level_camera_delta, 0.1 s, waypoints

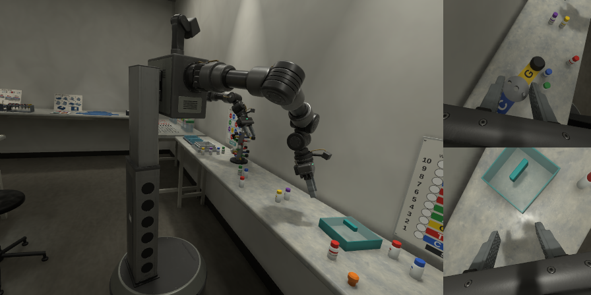R 389 334 790, 37 91 -17, -43 0 -90, 58. L 209 236 1387, 41 75 -51, -78 1 -62, 41. Base. Camera 467, 2 24 97, 100 -9 0

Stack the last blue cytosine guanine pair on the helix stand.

R500500500500500500500 L497473526500513501495
